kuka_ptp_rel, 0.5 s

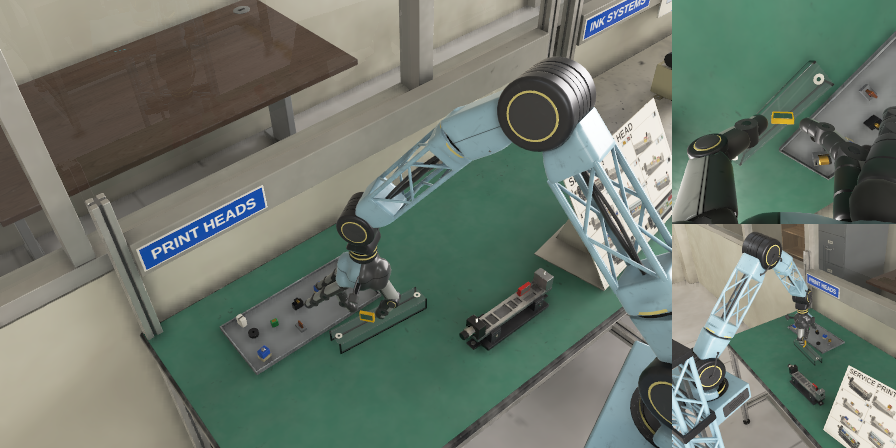R joints 14 37 17 106 -17 37 -5, 711 -12 81, 3 0 -100, 95 30 3, 43, tips 0 -34 176, 30 124 157, 0 32 178, -30 119 162. Torso joints 478. Base. Camera 107 789 1279, 47 -56 -68, -81 -57 -8

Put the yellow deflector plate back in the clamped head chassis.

PTP_REL {A1 -0.27, A2 0.71, A3 -0.34, A4 0.11, A5 -0.26, A6 -0.82, A7 0.23}
GRIP(15.7)
SET_thumb({thumb_x 0.0, thumb_y 6.6, thumb_z -1.1})
SET_index({index_x 0.0, index_y -1.8, index_z 1.1})
SET_middle({middle_x 0.0, middle_y -7.9, middle_z -1.1})
